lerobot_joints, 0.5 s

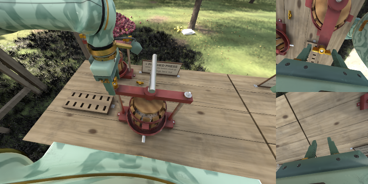R joints 103 79 -81 98 -134 132 -24, 420 -476 1096, 0 0 -100, 8 100 0, 36. L joints 115 40 -91 127 143 -109 36, 352 132 1101, 1 0 -100, -100 -7 -1, 68. Torso joints 339. Base. Head 9 54. Camera 138 11 1366, 58 9 -81, 15 -99 0
{"right_j1.pos": 102.8, "right_j2.pos": 79.3, "right_j3.pos": -81.2, "right_j4.pos": 98.4, "right_j5.pos": -134.5, "right_j6.pos": 131.7, "right_j7.pos": -23.8, "right_grip.pos": 33, "left_j1.pos": 115.2, "left_j2.pos": 39.9, "left_j3.pos": -91.0, "left_j4.pos": 127.1, "left_j5.pos": 142.5, "left_j6.pos": -109.3, "left_j7.pos": 36.2, "left_grip.pos": 62, "t1.pos": 339.3, "forward.pos": 0.0, "left.pos": 0.0, "turn_left.pos": 0.0, "pan.pos": 8.7, "tilt.pos": 53.9}

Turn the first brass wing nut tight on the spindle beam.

{"right_j1.pos": 102.8, "right_j2.pos": 79.3, "right_j3.pos": -81.3, "right_j4.pos": 98.4, "right_j5.pos": -134.5, "right_j6.pos": 131.7, "right_j7.pos": -23.8, "right_grip.pos": 33, "left_j1.pos": 115.1, "left_j2.pos": 39.8, "left_j3.pos": -91.0, "left_j4.pos": 126.8, "left_j5.pos": 142.5, "left_j6.pos": -109.4, "left_j7.pos": 36.1, "left_grip.pos": 44, "t1.pos": 339.3, "forward.pos": 0.0, "left.pos": 0.0, "turn_left.pos": 0.0, "pan.pos": 8.6, "tilt.pos": 54.0}
